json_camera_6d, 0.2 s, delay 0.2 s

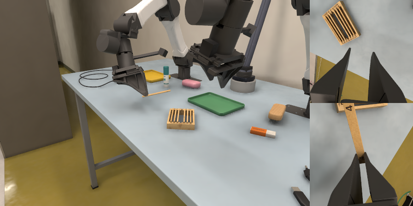R -30 -34 711, 21 97 -12, -14 -10 -99, 11. L 159 -57 540, -16 78 60, 60 56 -57, 35. Camera 1159, -3 -93 -38
{"right": {"position": [-0.030, -0.034, 0.711], "rotation": [0.968, -0.224, -0.111, -0.135, -0.098, -0.986], "gripper": 0.011}, "left": {"position": [0.159, -0.057, 0.540], "rotation": [0.788, -0.269, 0.554, 0.596, 0.564, -0.572], "gripper": 0.035}}

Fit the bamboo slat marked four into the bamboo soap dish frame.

{"right": {"position": [0.000, -0.036, 0.684], "rotation": [0.949, -0.298, 0.103, 0.012, -0.292, -0.956], "gripper": 0.008}, "left": {"position": [0.137, -0.076, 0.567], "rotation": [0.789, -0.268, 0.553, 0.577, 0.633, -0.516], "gripper": 0.024}}
